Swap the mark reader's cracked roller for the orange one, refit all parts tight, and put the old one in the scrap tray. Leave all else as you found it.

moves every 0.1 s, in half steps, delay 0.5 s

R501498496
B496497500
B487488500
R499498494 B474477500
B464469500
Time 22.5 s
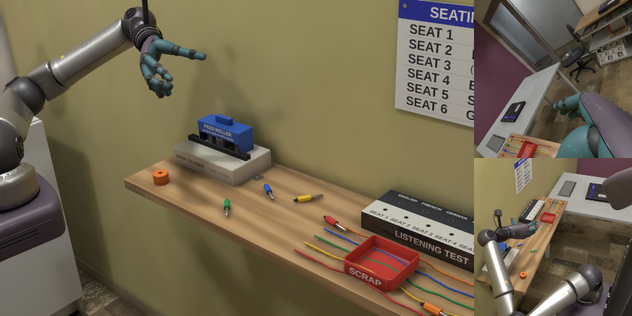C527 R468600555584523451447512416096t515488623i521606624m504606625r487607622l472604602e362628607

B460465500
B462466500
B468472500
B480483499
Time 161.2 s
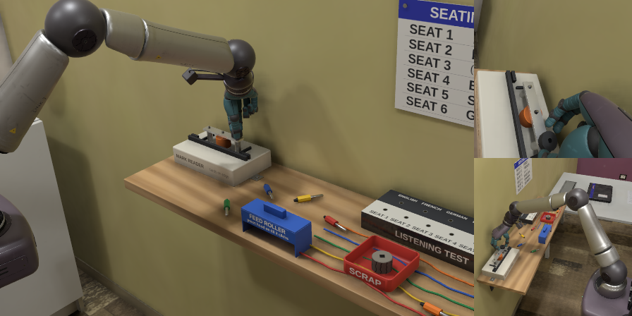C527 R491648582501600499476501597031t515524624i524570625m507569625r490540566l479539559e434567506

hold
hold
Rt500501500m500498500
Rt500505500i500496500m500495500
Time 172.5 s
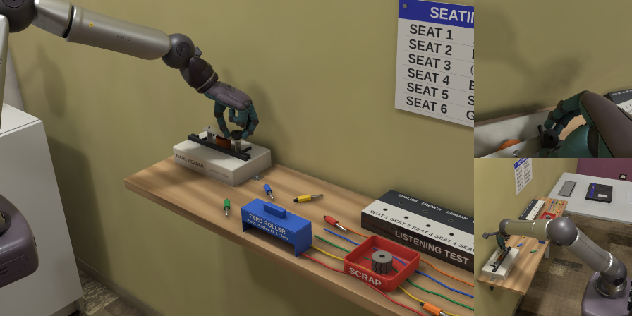C527 R491650582499600499599501515028t514524624i524567625m506566625r490542556l478542551e391558545

R500492500502388500500r500500503l500499503e609536389
R500494498504382501500r500500502l501498503e609556409
R500494498504376503500r500500502l501499503
R500496498504374503500r500500502
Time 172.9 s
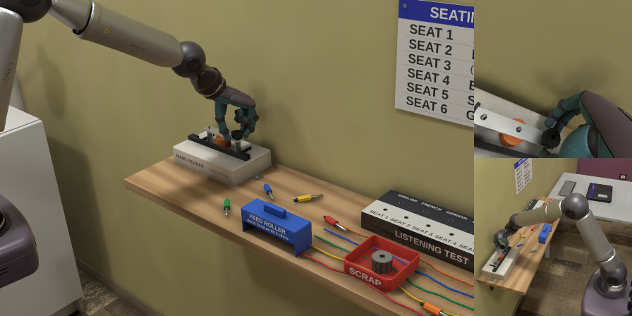C527 R491650582499600498576502565030t515524624i524569625m506569625r490540559l478540553e408551522

R501498496504372503500r500500502
R501500496502374502500r500500502l500500501
R499502494502382502500r500500502l500500501
R499502496499396504500
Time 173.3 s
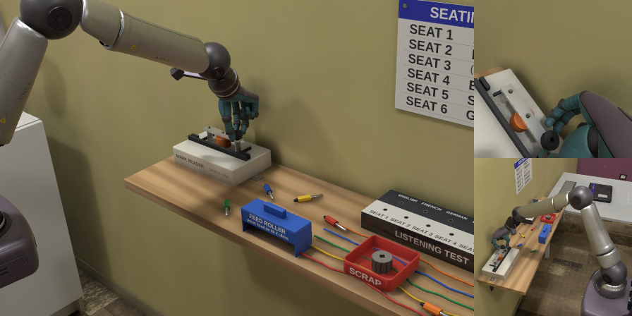C527 R491649582501600498524501597030t515524624i524569625m506569625r490540563l479538557e425558506

R497502494499428504500
R497502496498460502500
Ri499500500
hold
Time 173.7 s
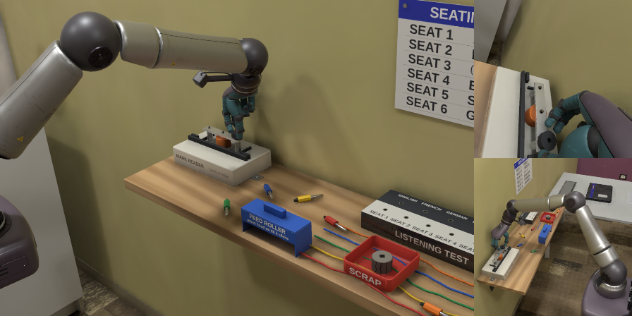C527 R491649582501600500457500590030t515524624i524569625m506569625r490540565l479539559e439573506

hold
hold
Rt500504500i500496500m500495500
hold
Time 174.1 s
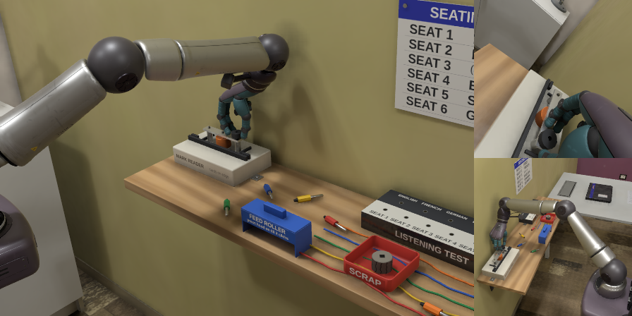C527 R491649582501600500431500573030t515524624i524569625m506569625r490540566l479539559e443582512

Rt500504500m500495500
Rt500499500i500496500m500495500
Rm500495500
Ri500496500m500501500
Rt501503500i501500500m500498499
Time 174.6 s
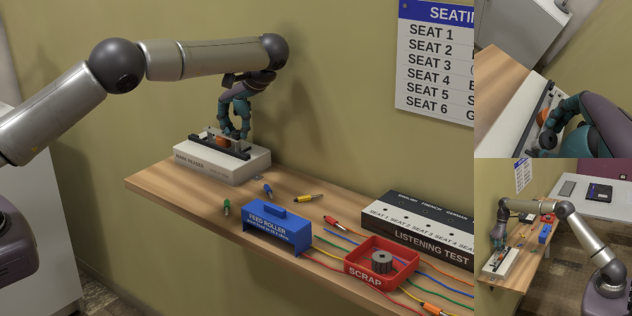C527 R491649582500600500431501572026t515526624i523567625m506567625r490540566l479539559e443582512

Rt501510498i500497499m500495498r500500498l500501499
Rt501514496i499495498m500493497r500500497l501500497
Rt501510498i499496499m500494498r500500497l501501497
R498498498500506500500t501511497i499495498m499493497r500500497
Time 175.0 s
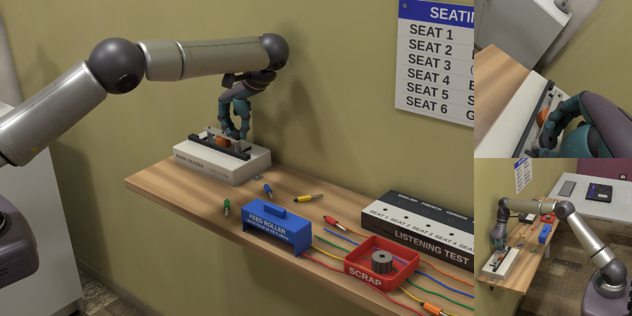C527 R491649582500600500431500572022t515526624i523563625m506563626r490540566l479539559e443582512

R498498498500522500500r500500497l501500498
R498498498500542500500r500500497l500500498
R498498498502566500500m500494498r500500497l500500498
R498498500502588500500
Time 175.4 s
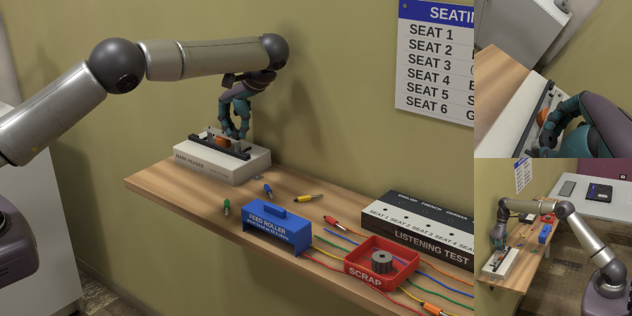C527 R491649582500600500431501572019t515528624i524563625m506562625r490540563l479539557e443582512

R498498498502610500500r500501497l500501498
R498498498500622498500
R496498497500628498500
R496498497500630498500t502513497i499495499m500493498r499501499l500501499
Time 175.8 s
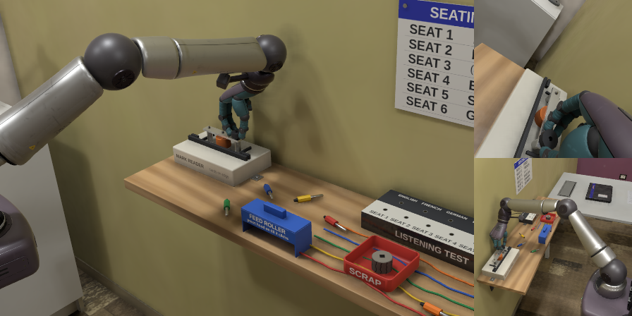C527 R491649582500600499445501583019t515528624i524562624m506562625r490540560l479540554e441577508

R496498497500628498500t502515496i499494499m500492497l500501499
R496498497500624498500t503517495i499493498m500491496r500501499
R498498498500614498500r500501499
R498498498500606498500t504515496
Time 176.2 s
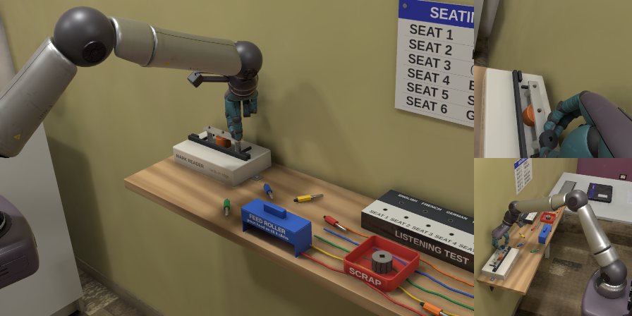C527 R491649582500600499504501600019t514528624i524562624m506562625r490541557l479541552e430562504

R498498498500602498500i498493498r500501499e381508650
R498498498500602498500
R498498500498602498500
R498496500498600498500
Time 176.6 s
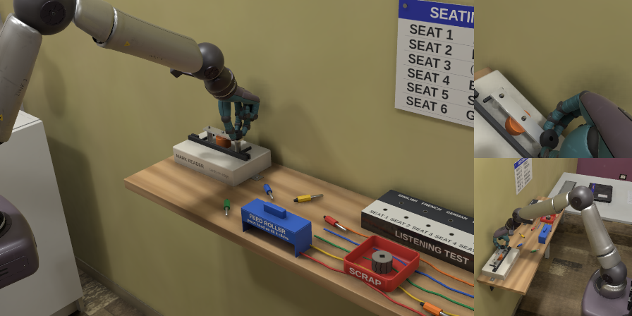C527 R491649582499600499566501575018t513530623i524562625m506563625r490542556l478542551e413552516

R498494502496594497500
R498494500496580497500
R498496500496562497500
R496496499498540498500
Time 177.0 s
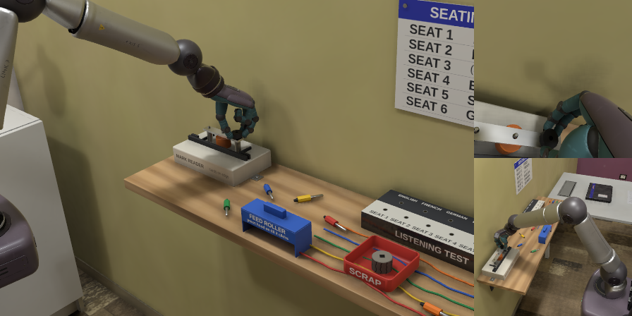C527 R491649581499600501596501529018t515530624i524563625m506562625r490543556l478542551e396554538

hold
Rt506515495
R498496498
hold
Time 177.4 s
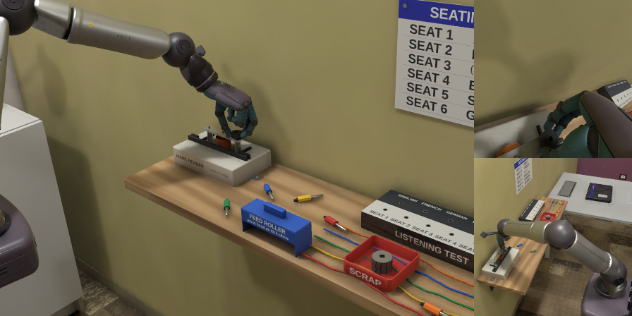C527 R491649582500600500599501483018t513529624i524563625m506562625r490543556l478542551e386565555

Rt507514496
R498496498500498500500t503507499i499496499m500495498
R498496498500494500500t499500500i500501500m500501500
R498498498500478500500t500498500i500503500m500502500
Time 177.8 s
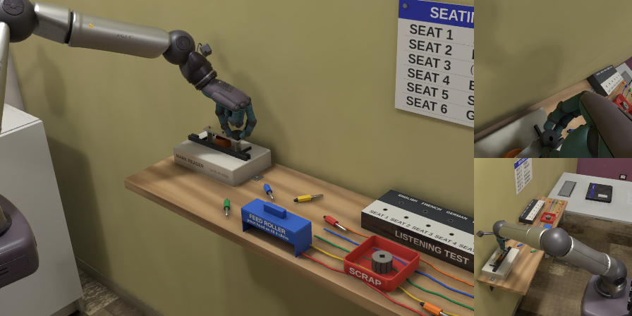C527 R491649582500600500597500474018t512530623i524563625m506563625r490543556l478542551e384568557

R498498498500456502500t500496500i500504500m500504500
R501500496500438502500
R500500498500428500500t500498500
R500498498500440498500i500501500m500502500r500499501l500500501
R498496500502462498500t502499500i500501500r500498504l501498503
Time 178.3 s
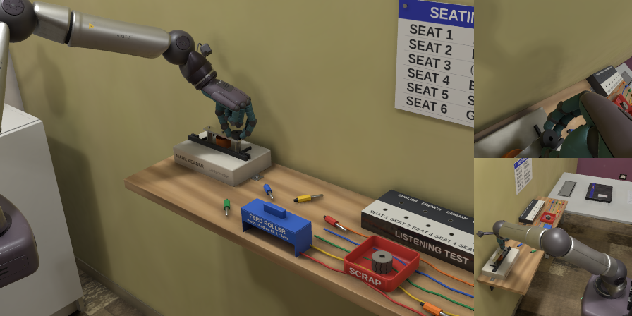C527 R491649582500600500597500475021t512529624i524564625m506565626r490543556l478542551e384567557

Ri500501500l501497504
Rt502499501r500499506l500499504
R498498498500498500500i500501500r500499505l500500502
R501498496r500500504l500500502
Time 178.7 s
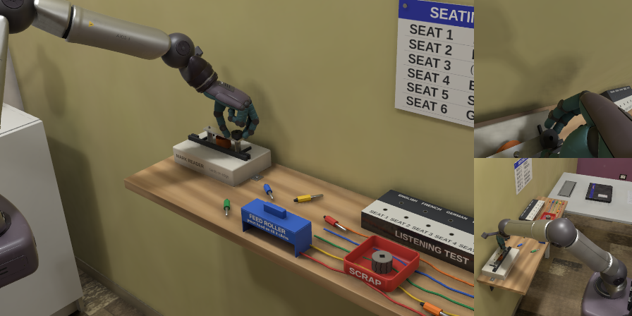C527 R491650582500600499600501507027t512525624i524567625m506568626r490543556l478542551e390558546

Rt501500500r500500502
Rt501506500i500495500m500494500r500500502l501500503
hold
Ri500495500m500494500
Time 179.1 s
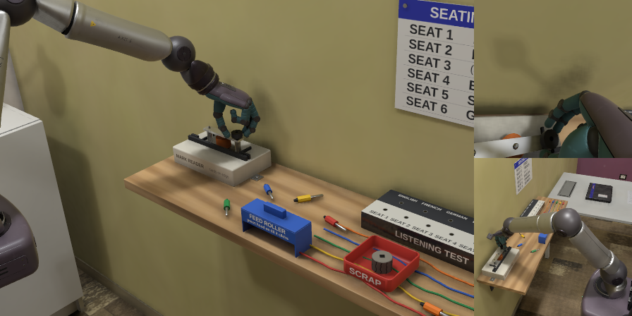C527 R491649582500600500598500519030t514524624i524569625m506569626r490541562l478539556e392556543

Rt500500499i500495500m500499500l500500501
Ri500495500m500499499
Rt500501500i499499500m500498499
Rt501509498i499498499m500495498r500500499l500500499
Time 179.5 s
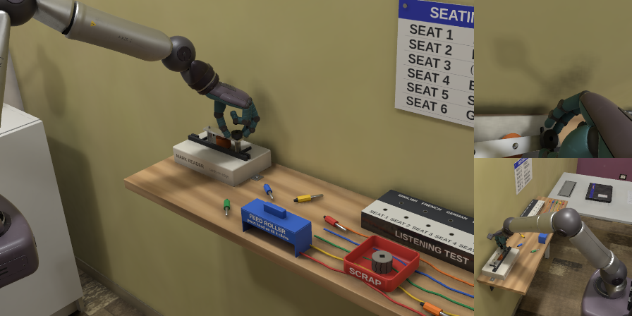C527 R491649582500600500598500519023t515528625i524565625m506565626r490540565l479539559e392556543

Rt501516496i499495498m499492497r500500497l500500497
R499500496500504500500l501500497
R501498496500516500500i499494498r500500497
R501498496500532500500r500500497l501501498
R500498498500548500500l500500498
R498498498500556500500t502515496i499494498m500491497r500500497l500500498
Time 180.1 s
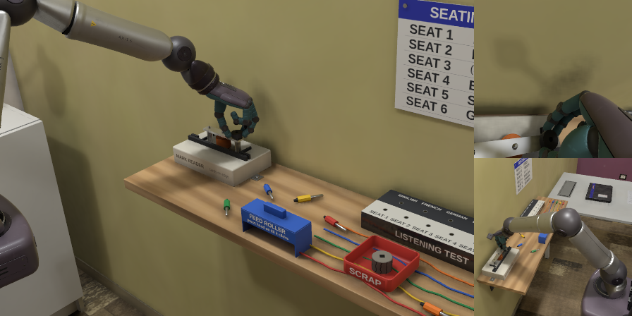C527 R491649582500600500598500519020t515528624i524562625m507564625r490540565l479539559e392556543

R499498496500558500500t503517495i498493498m500490496r500500497l500500498
R499498496500552500500t505518495m500489496l500501498
R499498496500536500500r500501498l500501498
Rl500501498
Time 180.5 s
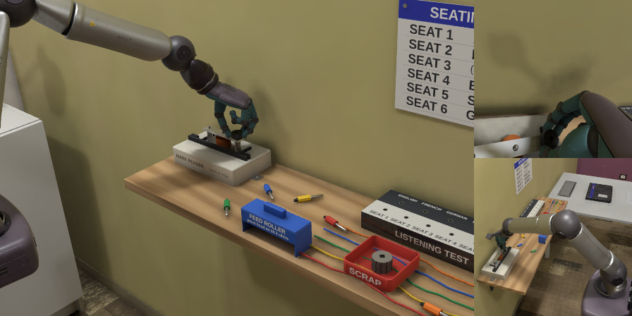C527 R491649582500600500600500509018t514529624i524562625m506564625r490540561l479540555e389560548

Rt507517495r499501499
R499498494500504500500
Rm498488495r499501499l500501499
hold
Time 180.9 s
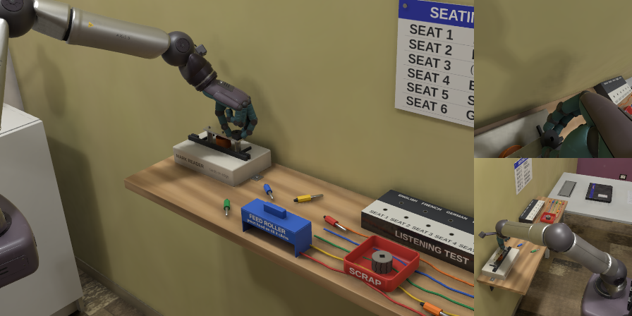C527 R491649582500600500598500480018t512530624i524561625m507565626r491540558l479540553e385567557

R498498498500500500500
Rt508517495r500502499
hold
hold
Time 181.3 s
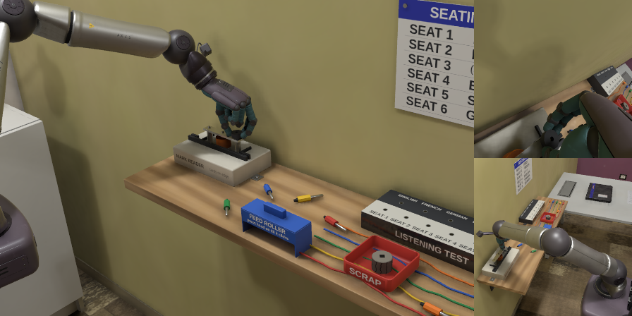C527 R491649582500600500597500474018t512530624i524561625m507565626r490541557l478541551e384568557

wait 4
Rt509518495
Rt506512497i499495498m500492497
R499498496t501503500i500499500m500498500
R499498494t500498500i500501500m500501500
Rt500496500i500504500m500503500
Rt500493500i500508500m500506499r500499501l500500501
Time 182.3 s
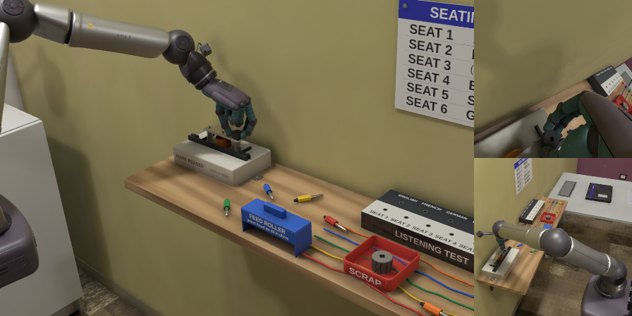C527 R491649582501600500597499474018t512530624i524561625m506565626r490543556l478542551e384568558

Rt501494500i500508500r500498504l500498504
Rt502497500m500503499r500499503l500499503
Rr500498506l500499504
Rt502500500m500499500r500499504
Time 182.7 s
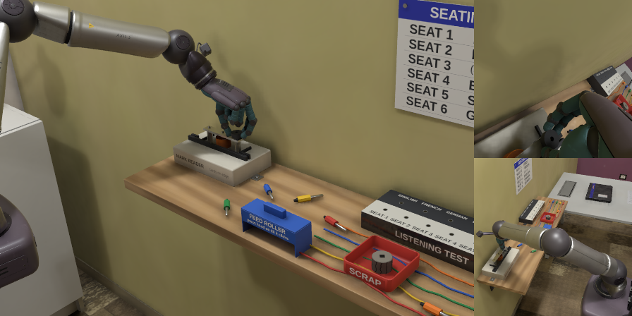C527 R491649582501600500597499474021t512528624i524563625m506567626r490543556l478542551e384568558

Rr500500504l501498504
R500494498i500499500r500500502
R500482498r500500502l501499503
R501468496500496500500r500500502
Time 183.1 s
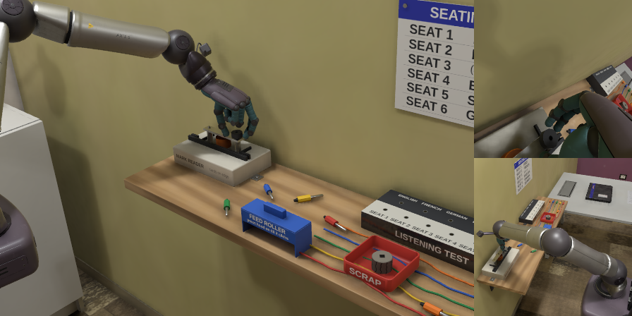C527 R491649582500600500597500474034t514523624i524571625m506572625r490542559l478541554e384568557

R502452488500484498500r500500502
R503444474501472496500
R510452443502464488500
R515464415500460482500
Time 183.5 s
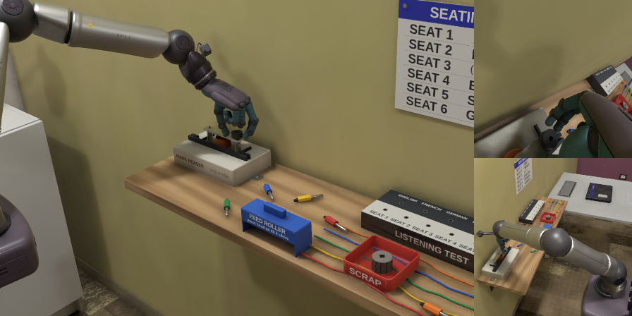C527 R491649582500600500597500474033t515523624i524571625m506571625r490541564l478539558e384568557

R520476394501458476500
R521482384501458474500
R524486380503460476500
R521490384503460478500
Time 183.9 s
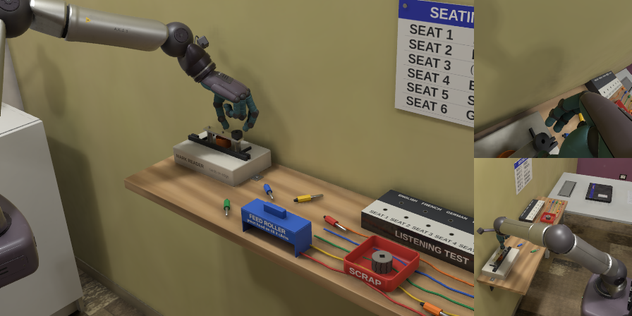C527 R491642580502600500599498483033t515523624i524570625m506571625r490541566l479539559e384561551

R519490400500466484500
R515492419500472488500
R513492435499478494500
R512496441499480496500
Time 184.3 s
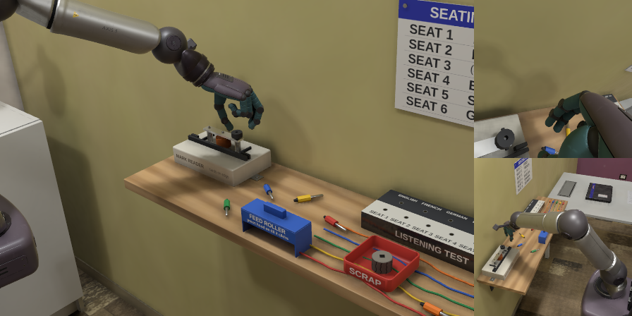C527 R495638564513599502599486506033t515523624i524570625m506571625r490541566l479539559e385549535

R512496441498480498500
R514496441498480498500e534496396
R514496439498480502500e534500398
R514498437497478504500e531506401
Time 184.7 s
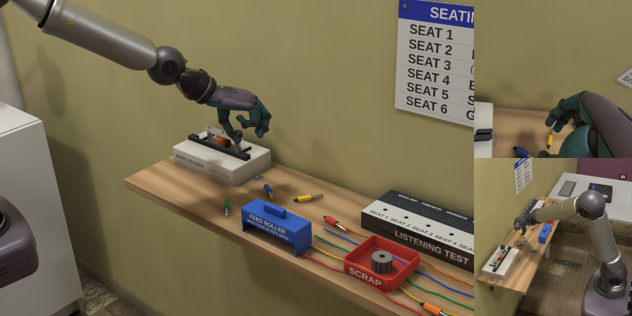C527 R499637549521598506595478523033t515523624i524570625m506571625r490541566l479539559e393542515

R514500437497478504500e530510407
R518502428497474508500
R524504412492468511500
R528508395490464517500
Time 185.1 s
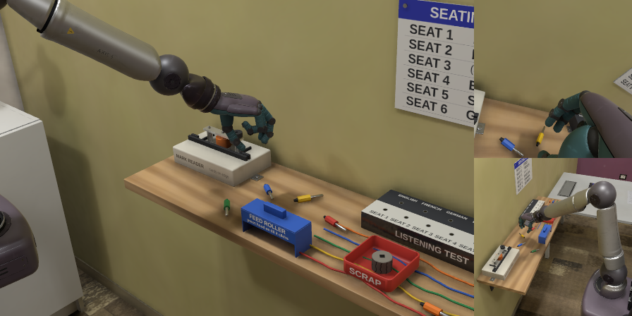C527 R501637540522597507591477534033t515523624i524570625m506571625r490541566l479539559e398541499

R532512383487460521500
R529520385487460521500
R526534396489464521500
R519546420492472515500
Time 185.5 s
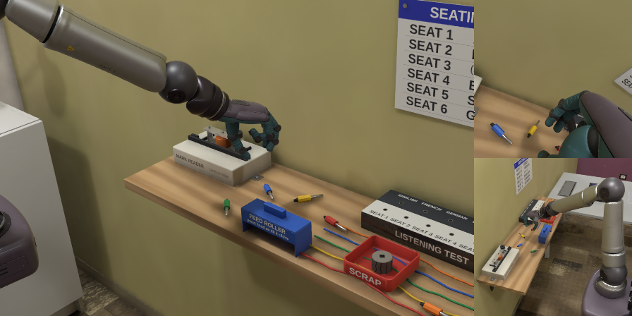C527 R503637530518598507587481545033t515523624i524570625m506571625r490541566l479539559e403543484

R511548449495484509500
R503540474
R499522492498498502500
hold
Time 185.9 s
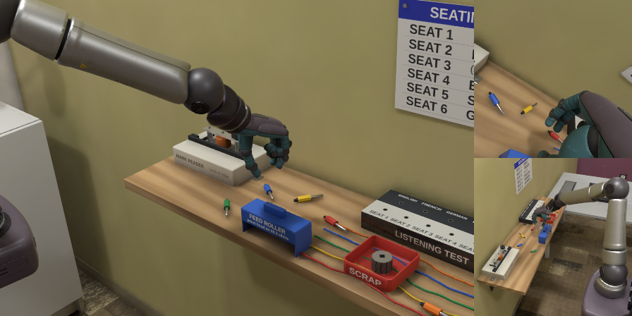C527 R508640513506600503577493564033t515523624i524570625m506571625r490541566l479539559e411549472

R498502500
hold
hold
R498506502t500504500i500496500m500495500
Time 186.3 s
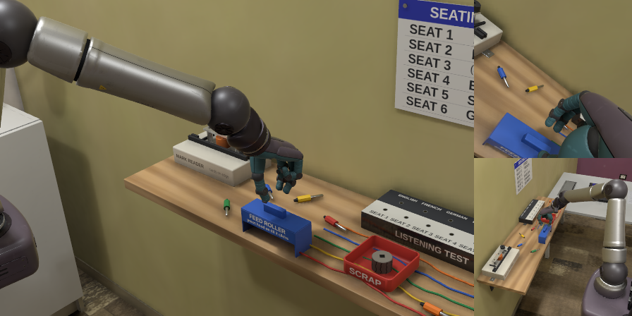C527 R510647504500600500570499571033t515523624i524570625m506571625r490541566l479539559e416554467

R496514501i500495500
R496526503t500504500
R496532501i500499500
R496532501t501508498i499497499m500496498r500500498l500500499
R496526499t500502500i500499500m500498500r500499500l501500500
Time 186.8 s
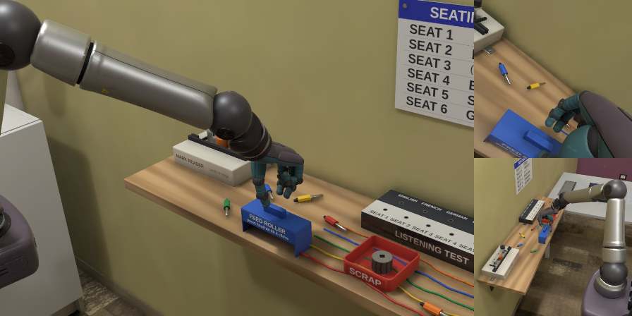C527 R510648504500600500570500571033t515523624i524570625m506571625r490541566l479539559e417554467

R498516500t500508498i499495499m500496499r500500498l500501499
Rt499500500i500500501m500500501r500500501l500500501
Rt500497501i500502501m500502501
Rm500503501
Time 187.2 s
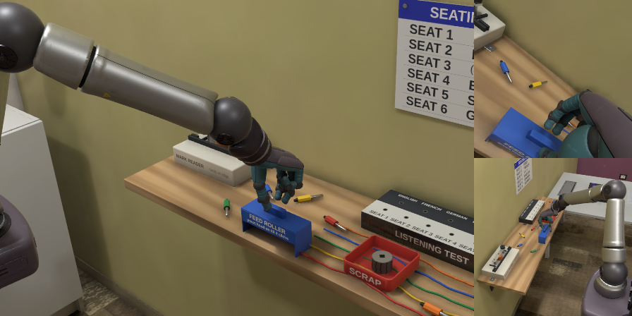C527 R510652504500600500570500571023t515527624i524566625m506566625r490541566l479539559e419555467

hold
hold
Rt500505500i500494500m500495500
hold
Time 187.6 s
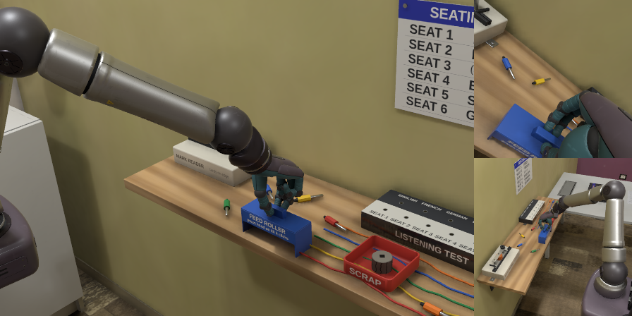C527 R510655504500600500570500571015t515533623i523563625m506563625r490540565l479539559e420556466

Rt500505500i500493500m500494500
Rt500504500i500493500m500494500
Rt500504500i500493500m500494500
Rt500501499i500497499m500499499
Rt501510496i499495497m500497497r500500499l500500499
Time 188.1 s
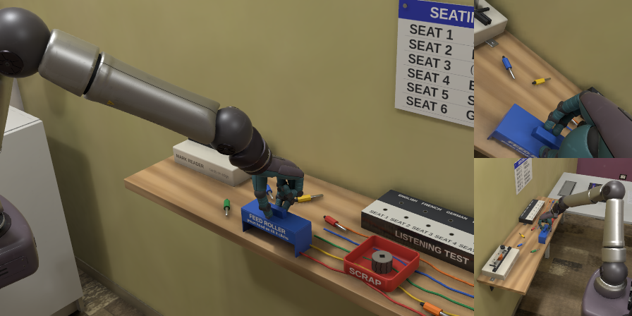C527 R510655504500600500570500571016t515531624i524562626m506563626r490540566l479539560e420556466

R496500499t502520493i498492496m499493496r500500497l501500497
Rt503524491i497489495m499490495
Rr500500497l501501497
R498492500i498488495m500490495r500500497l501501497
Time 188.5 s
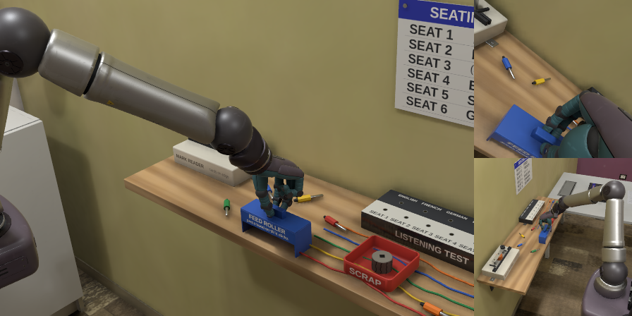C527 R510655504500600500570500571009t515533625i524556627m506557626r490540566l479539560e420556466

R498480500
R498454500r500500497l500500498
R498424500
R496396503r500501497l500500498
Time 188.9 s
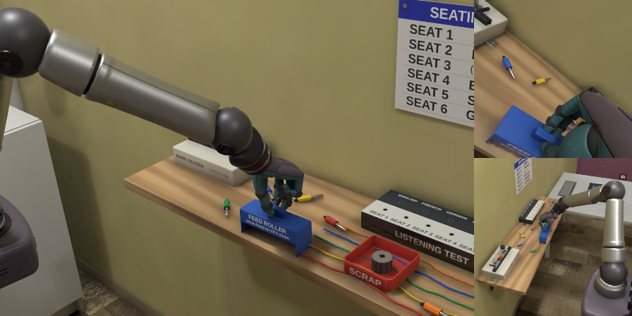C527 R510655504500600500570500571007t515535624i523556626m506557625r490540563l479539557e420556466

R495376507
R488378531
R478400564500498500500r500501498l500501499
R467434599
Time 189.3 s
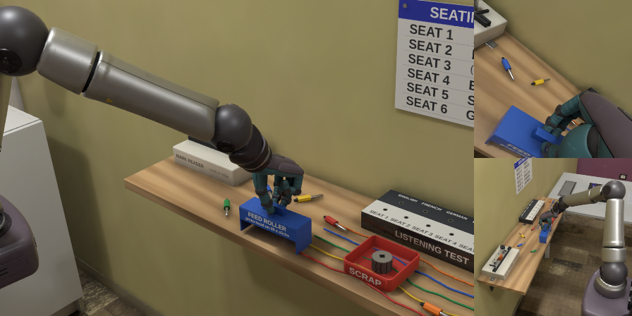C527 R510651504500600500570500571007t515535624i525556625m507557625r490540560l479540554e417554467

R460464622
R458482632r499501499l500501499
R458492636
R456496635
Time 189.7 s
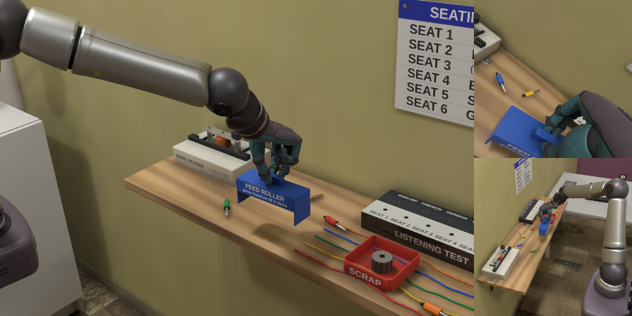C527 R509633507500600500570500571007t515535624i525556625m507557625r490541558l479540552e410548472

R456496635
R456496637
R456496637
R456496637
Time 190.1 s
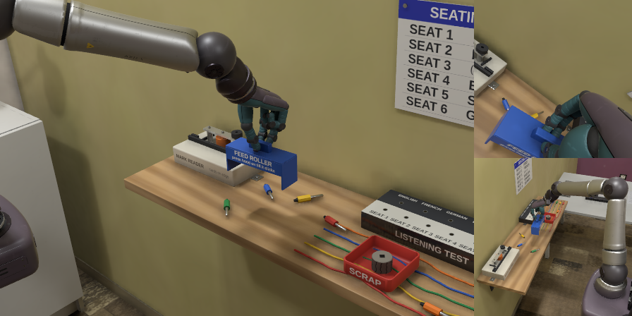C527 R503627525500600500570500572007t515535624i525556625m507557625r490542556l478541551e407545481

R456496635
R456496635
R456496635
R456496631502498498500
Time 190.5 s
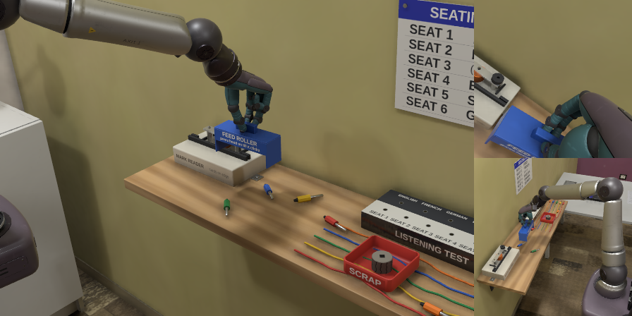C527 R497627547500600500570500571007t515535624i525556625m507557625r490542556l478542551e406544490

R459498626
R467504601t504522491r500501500
R477514568
R487518537
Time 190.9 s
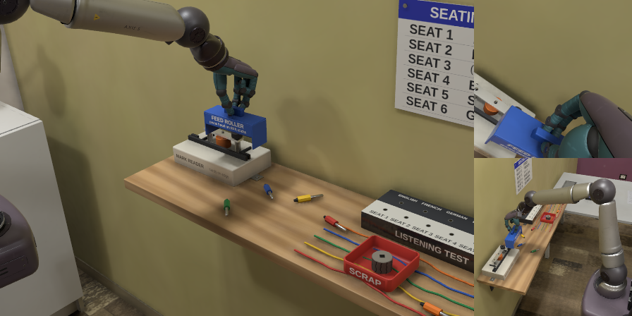C527 R490627569500600500570500572007t515535624i525556625m507557625r490542556l478542551e406544500

hold
hold
hold
hold
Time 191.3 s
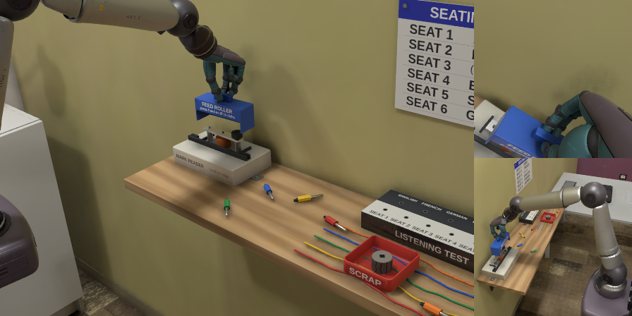C527 R484627588500600500569500572006t516535624i525556625m507557625r490543556l478542551e406546509

hold
hold
hold
R501498496
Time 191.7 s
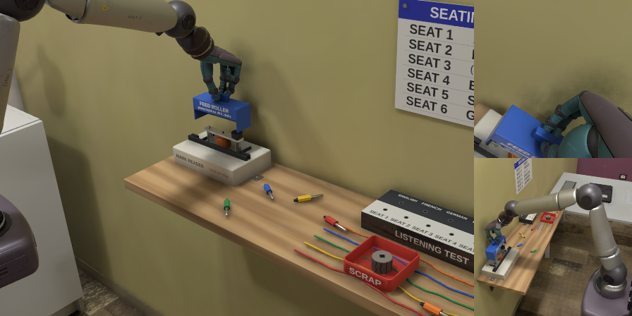C527 R483629591501600500569499572006t516535624i525556625m507557625r490543556l478542551e407547510

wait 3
R499500496500504500500
R499506496502506498500
R499518496503508496500
R501530496503508496500
R501542496
R500550498
